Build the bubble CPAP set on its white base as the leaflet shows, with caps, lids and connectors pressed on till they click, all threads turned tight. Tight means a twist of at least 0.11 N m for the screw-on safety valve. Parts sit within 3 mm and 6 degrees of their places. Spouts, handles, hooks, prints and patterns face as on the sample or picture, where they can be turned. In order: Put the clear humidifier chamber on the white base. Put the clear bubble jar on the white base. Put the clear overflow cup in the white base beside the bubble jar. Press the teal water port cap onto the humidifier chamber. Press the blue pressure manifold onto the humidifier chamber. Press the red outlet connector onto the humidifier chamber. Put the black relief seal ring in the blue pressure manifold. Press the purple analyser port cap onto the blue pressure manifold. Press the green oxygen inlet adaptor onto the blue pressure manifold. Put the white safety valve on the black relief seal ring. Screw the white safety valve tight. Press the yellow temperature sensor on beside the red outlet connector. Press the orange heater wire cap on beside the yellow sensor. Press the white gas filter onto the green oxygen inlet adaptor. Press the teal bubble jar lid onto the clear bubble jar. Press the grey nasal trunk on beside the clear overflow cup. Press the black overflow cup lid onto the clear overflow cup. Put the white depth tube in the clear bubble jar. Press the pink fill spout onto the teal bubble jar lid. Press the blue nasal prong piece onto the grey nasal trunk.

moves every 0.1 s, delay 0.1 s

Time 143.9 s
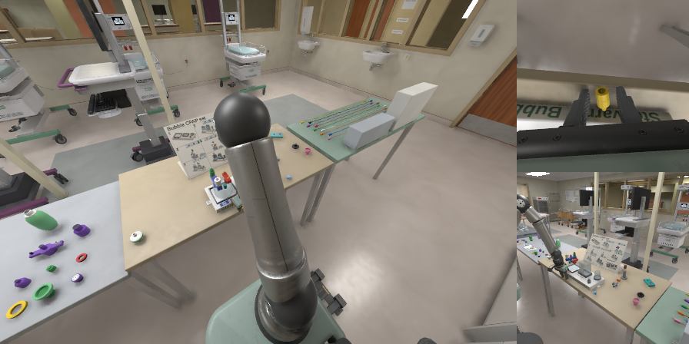C543 R481675373483597519428501431036e493537322

hold
hold
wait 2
R499487497500499500500
R495475492500497500500
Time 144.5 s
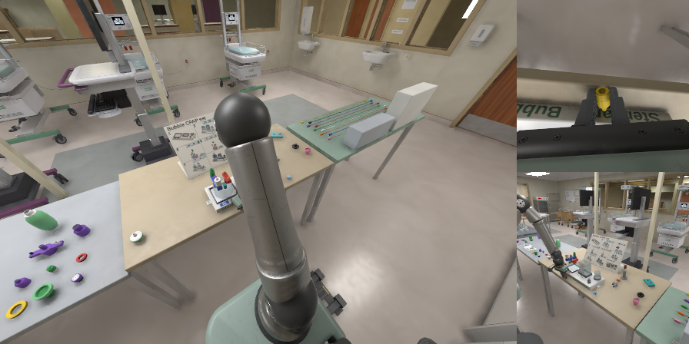C544 R481674372483597519428500430017e493537322

R481475482499490499500
R465482474499482499500
R454487473499478499500
R450490478499478499500
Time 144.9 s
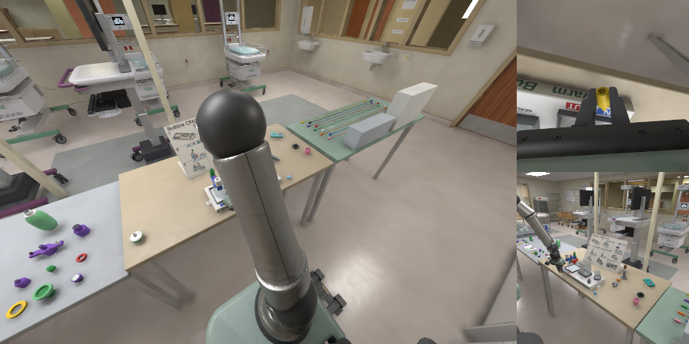C543 R470664364480597515443501418017e490531309

R447493486499478500500
R445496492499479501500
R444499498500480501500
R444502502500482501500
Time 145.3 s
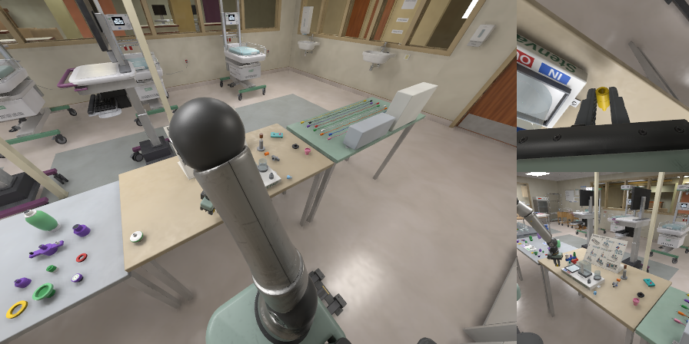C543 R446662358477597506473500404017e482532304

R447506508500484501500
R449510516500486501500
R454515522500489502500
R460518526501492502500
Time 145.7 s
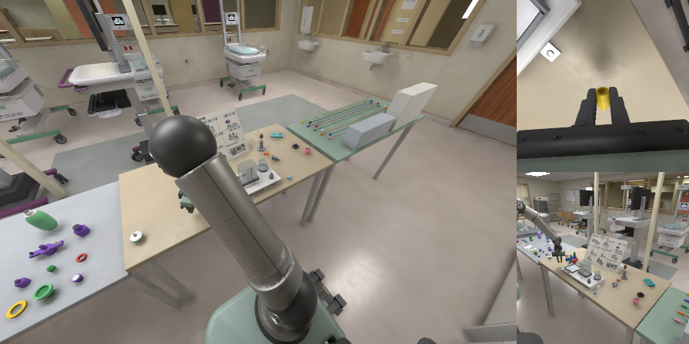C543 R422665363476597500497500400017e470541309

R471517525501495501500
R481514521500498501500
R491507512500499501500
hold
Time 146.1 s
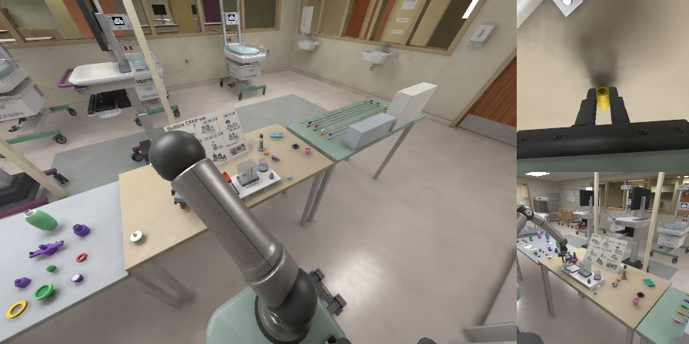C543 R411672373475597499504500400017e461552317

R500500500
hold
hold
R501503500
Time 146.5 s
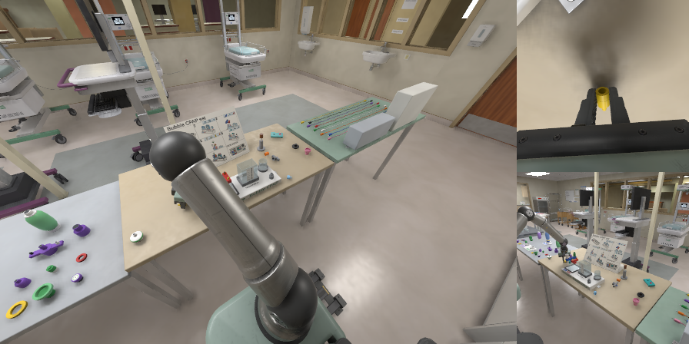C543 R410672373474597499504500400017e461553318

R501506501501500500500
hold
R500501500
R500501500
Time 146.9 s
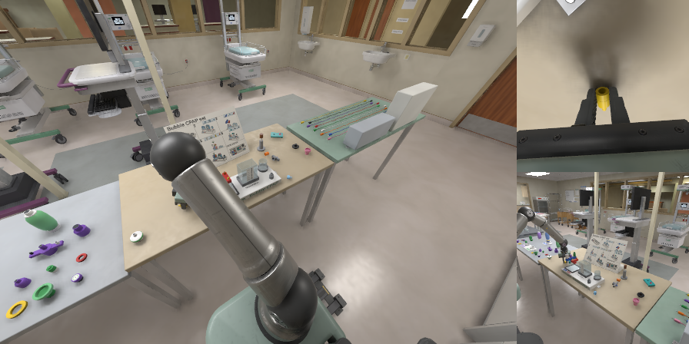C543 R411674373474597500504501400017e460554319

R500502500
R500503500
R500504500
hold
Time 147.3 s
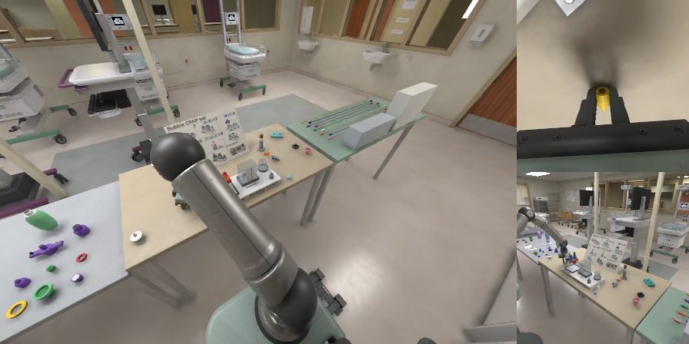C543 R411675373474597500504501400017e460554319

R500502500
hold
hold
R500500500
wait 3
R500500500500500500510
R500500500500500500509
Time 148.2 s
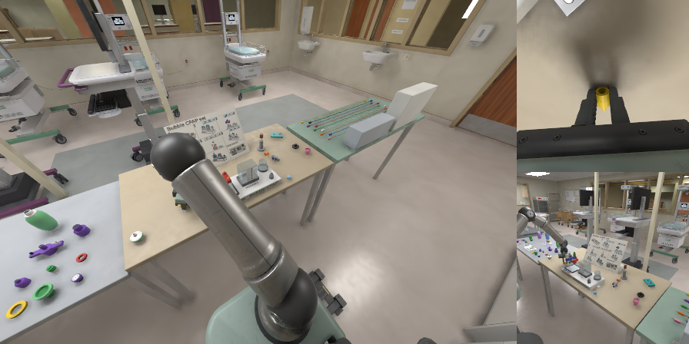C543 R411675373474597500504501400019e460554319

hold
hold
R500495500
R502484500
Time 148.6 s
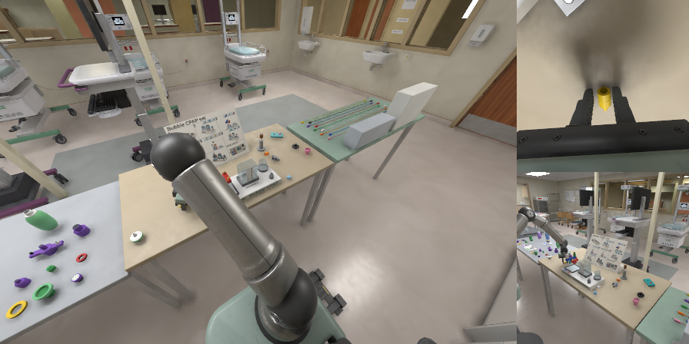C543 R411675373474597500504501400026e460554319

R502477500500500496500
R498481500500500486500
R494490500500500477510
R493496499501501473500
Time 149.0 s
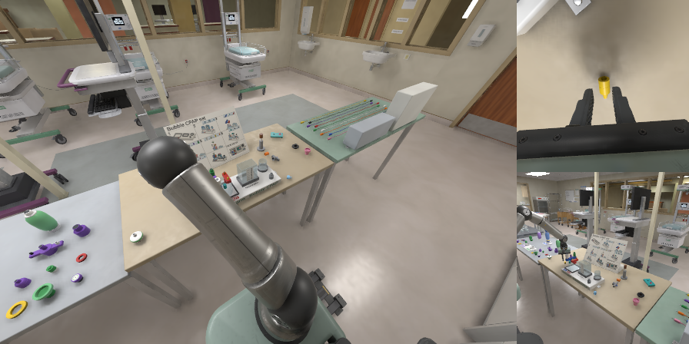C543 R410667373488599499504500400026e458553314

R495498500502501474500
R495499500502500479500
R497500500501500486500
R499500499500500493500
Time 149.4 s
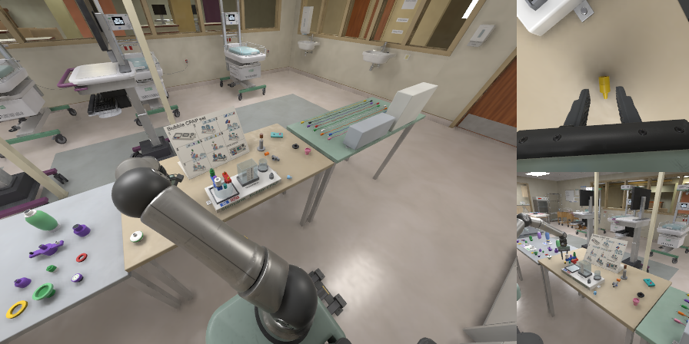C543 R408665373523597502504501400036e443566307

hold
hold
R501506500500500501500
R502512499
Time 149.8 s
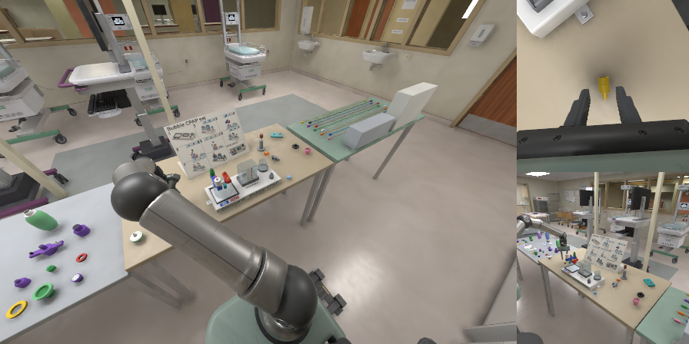C543 R408666373526597501504501400036e441569307

R503516499
R502516500
R502513500
R501510500
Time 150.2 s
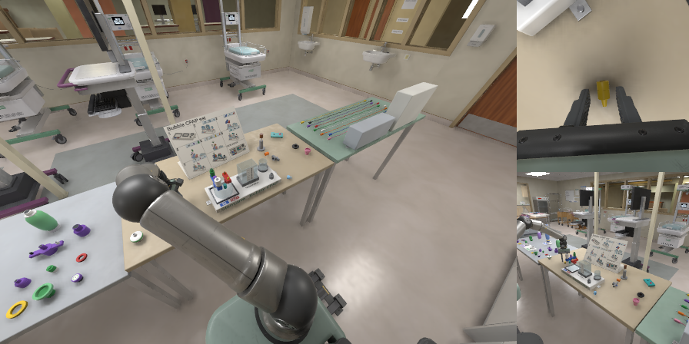C543 R409672373526597501504501400036e440571307

R501507500
R500504500
R500502499
hold
